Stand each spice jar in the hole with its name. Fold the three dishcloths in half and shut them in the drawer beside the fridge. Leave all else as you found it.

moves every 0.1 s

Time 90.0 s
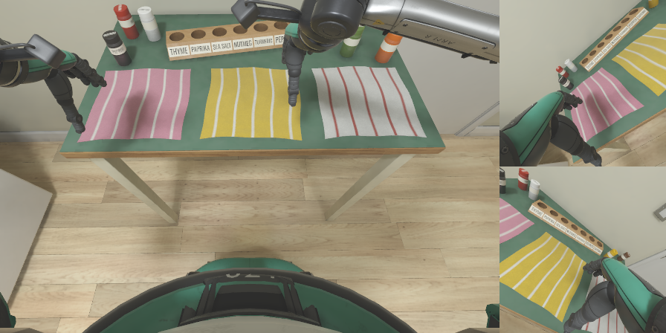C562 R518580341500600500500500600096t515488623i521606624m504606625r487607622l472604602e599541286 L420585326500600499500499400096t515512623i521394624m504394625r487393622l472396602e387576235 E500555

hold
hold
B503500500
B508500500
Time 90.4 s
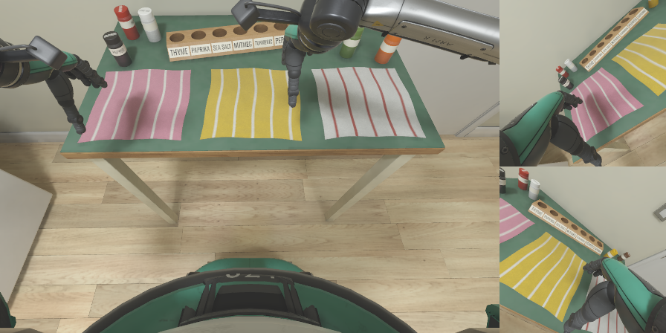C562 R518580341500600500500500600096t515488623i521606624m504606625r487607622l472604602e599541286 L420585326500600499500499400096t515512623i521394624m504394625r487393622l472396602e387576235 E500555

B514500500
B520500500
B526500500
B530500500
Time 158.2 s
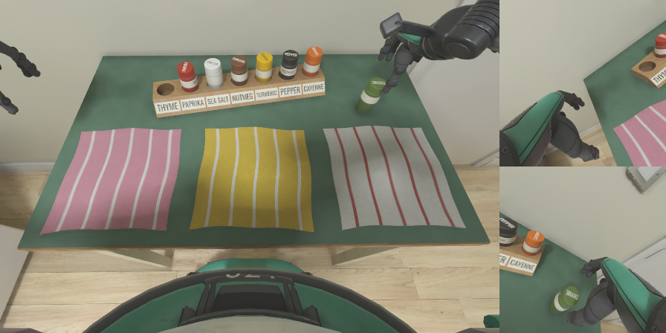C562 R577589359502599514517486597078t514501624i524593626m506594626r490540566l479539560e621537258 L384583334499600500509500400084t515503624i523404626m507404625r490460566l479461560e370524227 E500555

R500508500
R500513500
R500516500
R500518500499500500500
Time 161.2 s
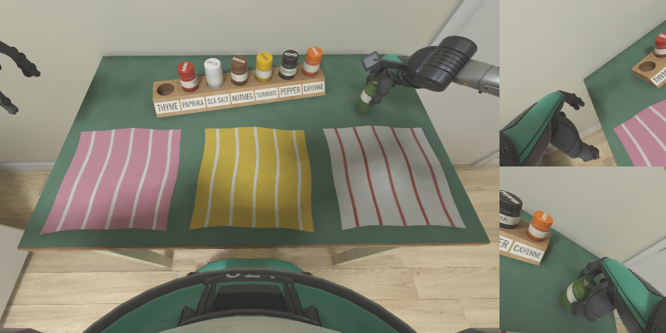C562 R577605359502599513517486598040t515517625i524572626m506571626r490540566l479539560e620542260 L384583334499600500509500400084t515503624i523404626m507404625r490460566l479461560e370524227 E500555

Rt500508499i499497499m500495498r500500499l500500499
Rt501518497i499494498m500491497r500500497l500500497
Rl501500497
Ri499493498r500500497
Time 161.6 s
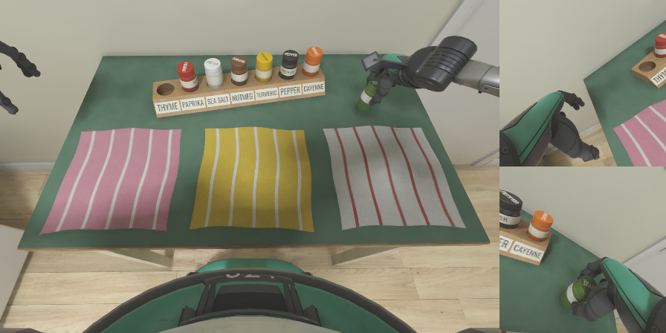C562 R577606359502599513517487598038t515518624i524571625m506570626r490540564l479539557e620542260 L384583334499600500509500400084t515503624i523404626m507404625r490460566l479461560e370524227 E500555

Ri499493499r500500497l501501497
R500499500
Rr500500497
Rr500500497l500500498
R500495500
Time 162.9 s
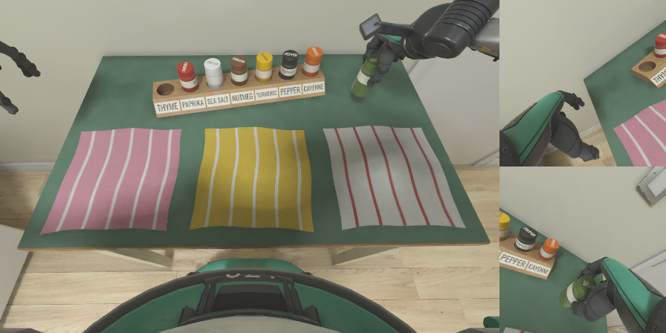C562 R564588358502599514510486599037t515518624i524570625m506570625r490542556l478541551e619539262 L384583334499600500509500400084t515503624i523404626m507404625r490460566l479461560e370524227 E500555

R456492494500492500500e490500518
R456492494500492500500e489501519
R457493493500492500500
R457492494500492500500
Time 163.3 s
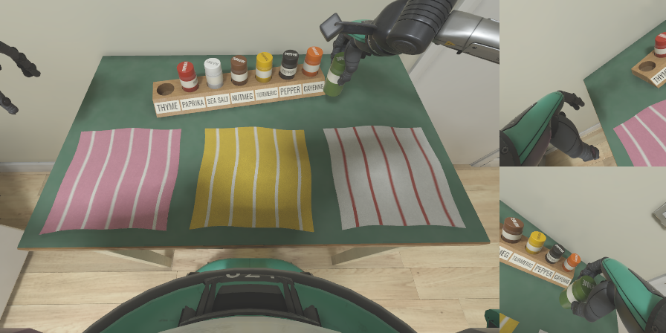C562 R545585355500599514498486599037t515518624i524570626m506570625r490543556l478542551e614539270 L384583334499600500509500400084t515503624i523404626m507404625r490460566l479461560e370524227 E500555

R456492494500493500500
R456493494500493500500
R457493495500492500500
R457494497500493500500
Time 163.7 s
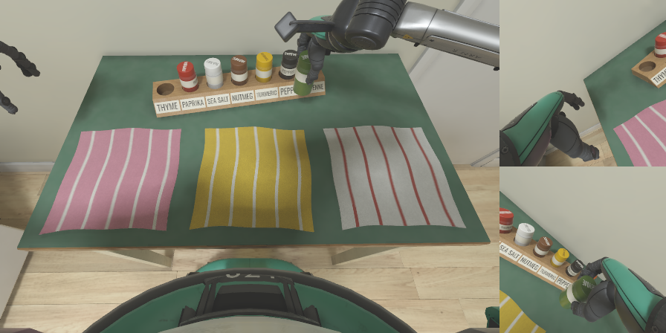C562 R526582352499599514487486598037t515518624i524570626m506570625r490543556l478542551e606540280 L384582334499600500509500400084t515503624i523404626m507404625r490460566l479461560e370524227 E500555

R456495499500494501500
R455496500500494501500
R456496500500494500500
R456497500500494500500
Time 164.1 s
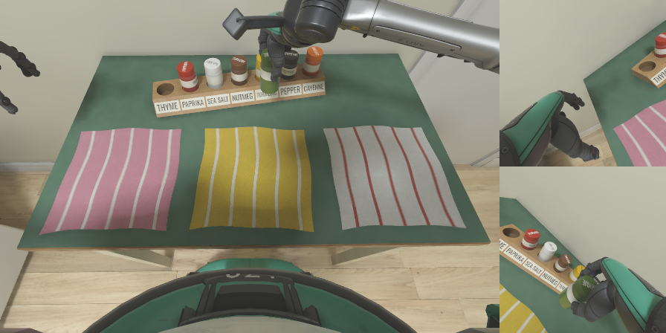C562 R509581352497599514479486597037t515518624i524570626m506570625r490543556l478542551e594541290 L384582334499600500509500400084t515503624i523404626m507404625r490460566l479461560e370524227 E500555

R456497501500494500500
R456497501500494500500
R456496501501494501500
R456496501501494501500
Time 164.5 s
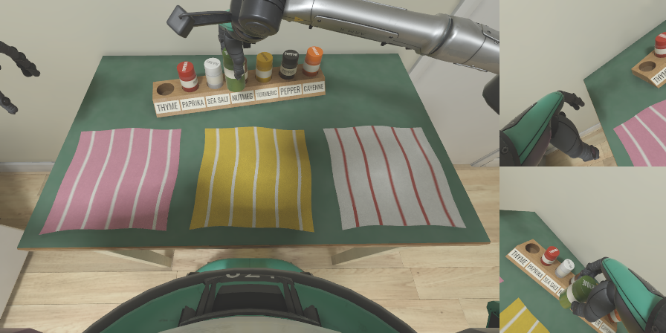C562 R487579352496599513469487594037t515518624i524570626m506570625r490543556l478542551e579541297 L384582334499600500509500400084t515503624i523404626m507404625r490460566l479461560e370524227 E500555

R456496501500494500500
R455496501500494500500
R455496501501494501500
R457497504501494501500
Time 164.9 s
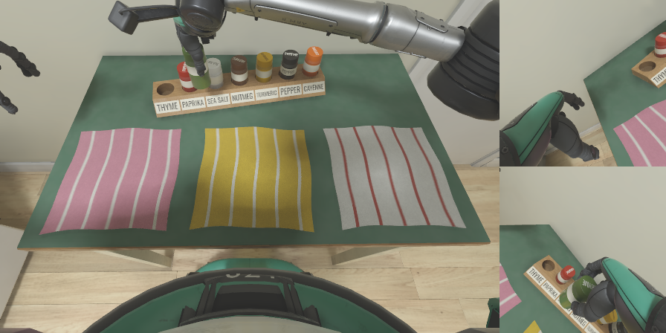C562 R467578352495599512461487591037t515518624i524570626m506570625r490543556l478542551e562540301 L384582334499600500509500400084t515503624i523404626m507404625r490460566l479461560e370524227 E500555

R459499509501495500500
R461500515500495500500t502521496m500489497
R462502521500495501500
R466506523501495501500e460492496
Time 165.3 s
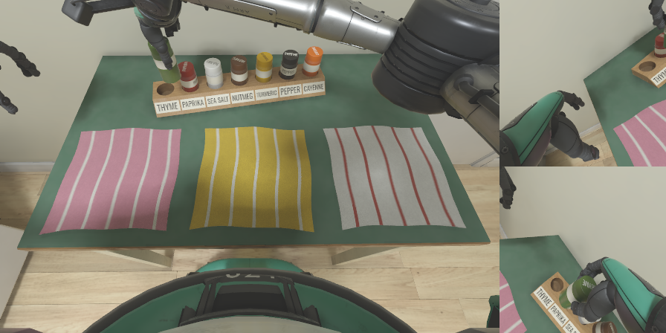C562 R449579358495599511454487588037t515518624i524570626m506570626r490543556l478542551e544538301 L384582334499600500509500400084t515503624i523404626m507404625r490460566l479461560e370524227 E500555

R471511521501496501500e463494493
R480517517501498501500
R491526511501499501500
R499528508
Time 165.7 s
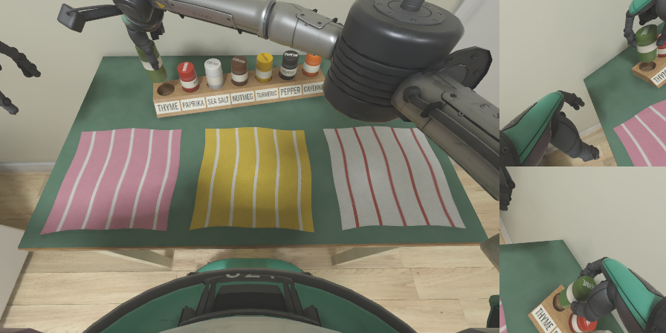C562 R440587365494599511450487585037t515518625i524570626m506569626r490543556l478542551e531539298 L384583334499600500509500400084t515503624i523404626m507404625r490460566l479461560e371524227 E500555

R502523506
R501514503
R501506501
hold
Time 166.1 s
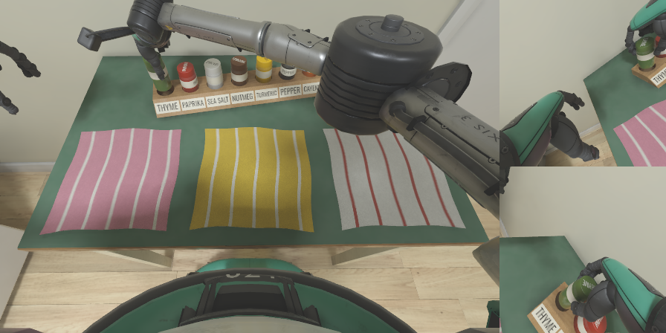C562 R440594367493599512450486585037t515518625i524570626m506569626r490543556l478542551e530542297 L384583334499600500509500400084t515503624i523404626m507404625r490460566l479461560e370524227 E500555

hold
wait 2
R500500499
R500502499
R501504499
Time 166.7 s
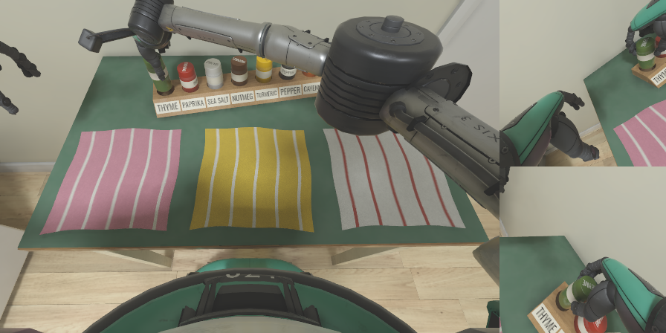C562 R440595367493599512450486585037t515518625i524570626m506569626r490543556l478542551e530542297 L384583334499600500509500400084t515503624i523404626m507404625r490460566l479461560e370524227 E500555

R500504499
R500504499
R500505499
R500505500
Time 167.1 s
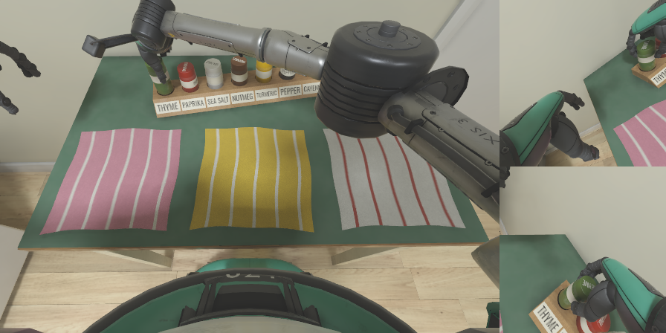C562 R440597367493599512450486585037t515518625i524570626m506569626r490543556l478542551e530543297 L384583334499600500509500400084t515503624i523404626m507404625r490460566l479461560e370524227 E500555

R500505500
R500505500
R501505500
R501504499
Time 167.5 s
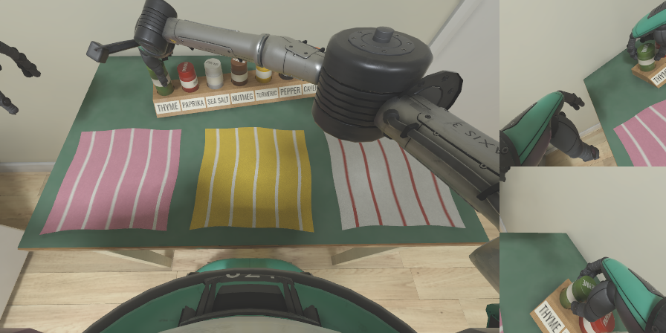C562 R440599367493599512450486585037t515518625i524570626m506569626r490543556l478542551e529544296 L384583334499600500509500400084t515503624i523404626m507404625r490460566l479461560e370524227 E500555

R500504499
R500505500
R500505500
R500505500
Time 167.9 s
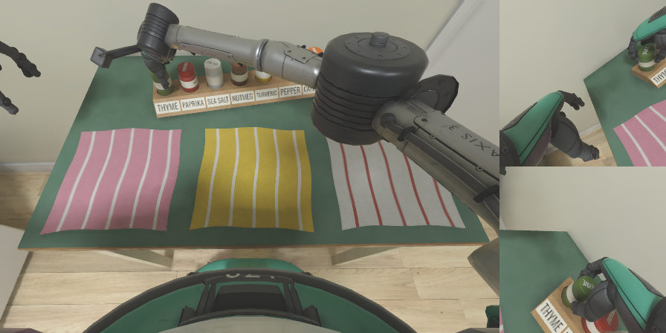C562 R440602367493599512450486585037t515518625i524570626m506569626r490543556l478542551e529545296 L384583334499600500509500400084t515503624i523404626m507404625r490460566l479461560e370524227 E500555

R500505500
R500505499t503522495
R500504499
R500499500
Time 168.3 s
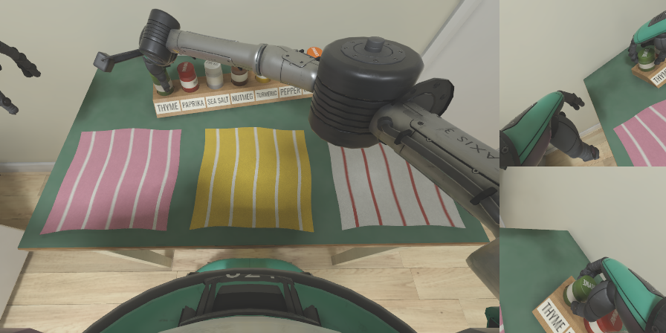C562 R440604367493599512450486585037t516518624i524570626m506570626r490543556l478542551e528546296 L384583334499600500509500400084t515503624i523404626m507404625r490460566l479461560e370524227 E500555

hold
hold
hold
hold
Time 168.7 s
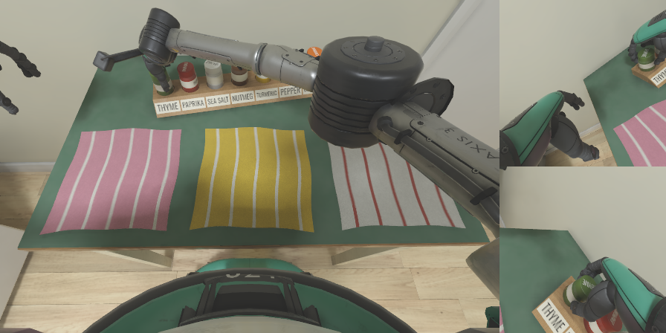C562 R440603367493599512450486585037t517518624i524570626m506569626r490543556l478542551e528546296 L384583334499600500509500400084t515503624i523404626m507404625r490460566l479461560e370524227 E500555

Rt501521495
R500500499t500518496i499492498m499491497
Rt500508499i500497499m500496499
Rt500499500i500501500m500501500
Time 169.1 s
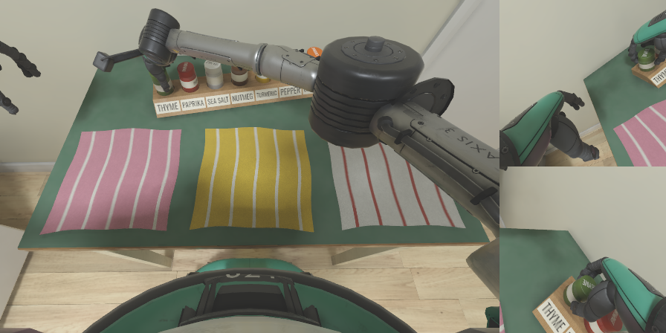C562 R440603367493599512450486585038t516518624i524571625m506570626r490543556l478542551e528546296 L384583334499600500509500400084t515503624i523404626m507404625r490460566l479461560e370524227 E500555

Ri500501500
Rt501498500i500502500m500502500
Rt500498500i500502500m500502500
Rt500496500i500505500m500505500
Rt499492500i500510500m500513499r500499502l500499501
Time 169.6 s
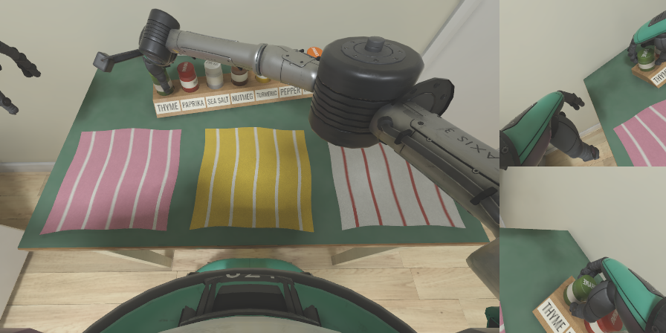C562 R440604367493599512450486585044t516515624i524574626m506574626r490543556l478542551e528546296 L384583334499600500509500400084t515503624i523404626m507404625r490460566l479461560e370524227 E500555

Rt499487500i499514500m500516499r500498506l501498505
Rt499487500i499514500m500515499r500498504l500498504
Rt499493500r500498506l501499506
Rr500499505
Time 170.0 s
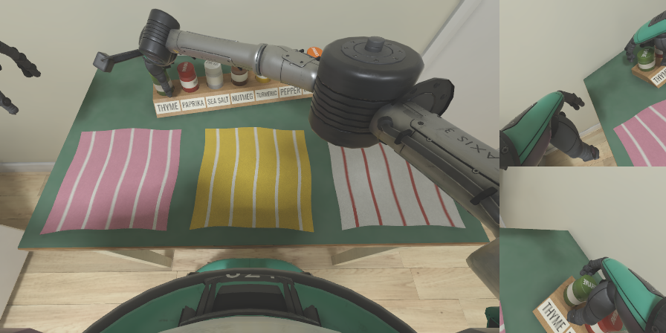C562 R440604367493599512450486585074t515501625i523590626m506591625r490541561l478540555e528546296 L384583334499600500509500400084t515503624i523404626m507404625r490460566l479461560e370524227 E500555

Rr500499505l501500504
Rr500500502l500500502
Rr500500501
hold
hold
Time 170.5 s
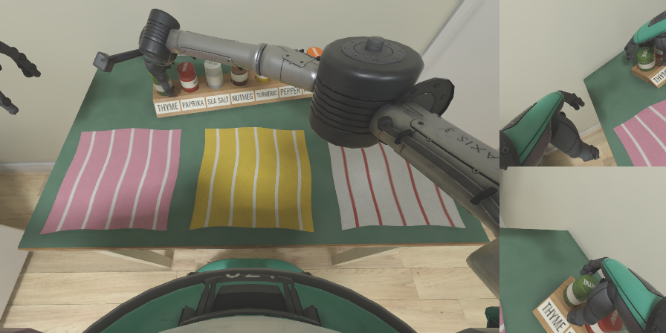C562 R440604367493599512450486585075t515502625i523591626m506592625r490540566l478539559e528546296 L384583334499600500509500400084t515503624i523404626m507404625r490460566l479461560e370524227 E500555

R501491500 L502497500
R501482500 L504494500500501500500
R500474500 L507490499
R501468499 L510489499500501500500
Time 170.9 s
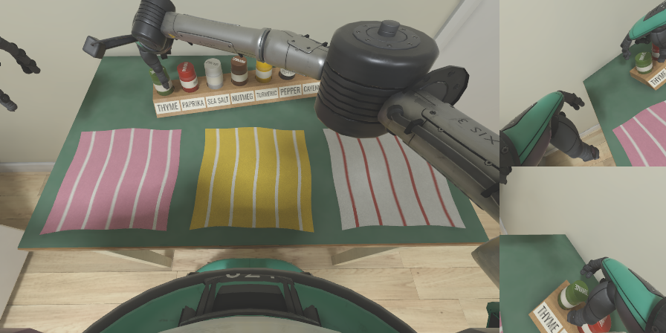C562 R440595367493599512450486585075t515502625i523591626m506592625r490540566l478539559e530543297 L386580334499600500508500400084t515503624i523404626m507404625r490460566l479461560e370524227 E500555

R505465497 L511488499500502500500
R510467495500501500500 L513488499500502500500
R520475490500502500500 L515491499500502499500
R530484484499503500500 L517493499500503499500
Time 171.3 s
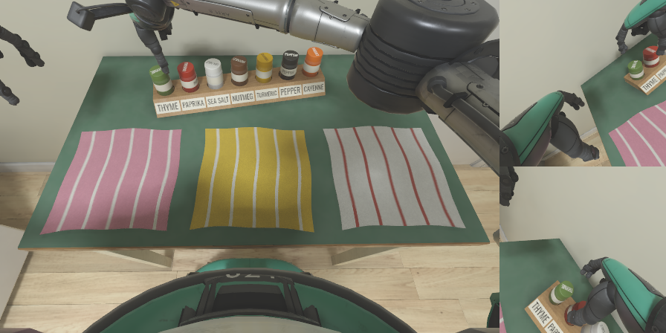C562 R447583364493599513452485586075t515502625i523591626m506592625r490540566l478539559e538537300 L392576334500600500505500400084t515503624i523404626m507404625r490460566l479461560e370524227 E500555

R536489481499504499500 L518495499500503500500
R538490480499504499500e542499503 L519496499500502500500
R537490480499504500500 L518498499500502500500
R537491480499504500500 L518498499500502500500
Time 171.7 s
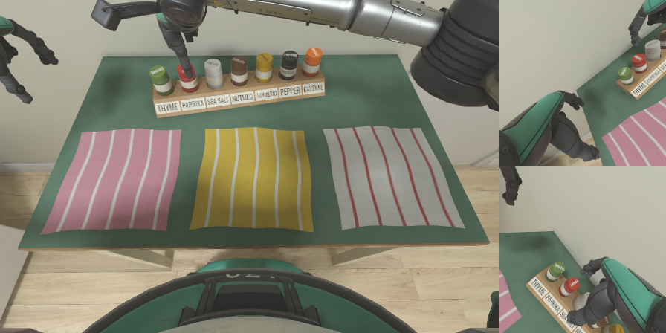C562 R463578355494599513457485589075t515502625i523591626m506592625r490540566l478539559e557536302 L400574333500600500501500400084t515503624i523404626m507404625r490460566l479461560e370525229 E500555

R537491480499504499500 L518498499500503500500
R538491480499504499500 L519498499500503500500
R539492482499503500500 L519498499500502500500
R539494484499503500500 L519497499500502500500
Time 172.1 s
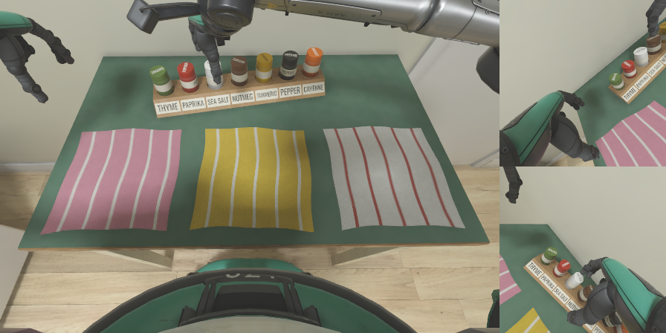C562 R479574347494599514462485591075t515502625i523591626m506592625r490540566l478539559e574534300 L408574333500600500497500400084t515503624i523404626m507404625r490460566l479461560e370526231 E500555

R540496487500504499500 L519497499500503500500
R541497489500504499500 L518498498
R542498491500504500500 L518498499500502500500
R542498491500504500500 L519498499499503500500
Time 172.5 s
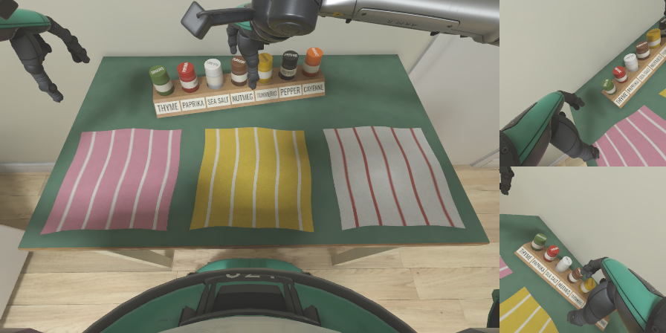C562 R497573343495599515468484593075t515502625i523591626m506592625r490540566l478539559e590533293 L416573333500600500494500400084t515503624i523404626m507404625r490460566l479461560e370528235 E500555

R542498491500503500500 L519498499500503500500
R542498491499503500500 L519498499500502500500
R542498490499504500500 L518498498500502500500
R542498490500504500500 L519498498500503500500
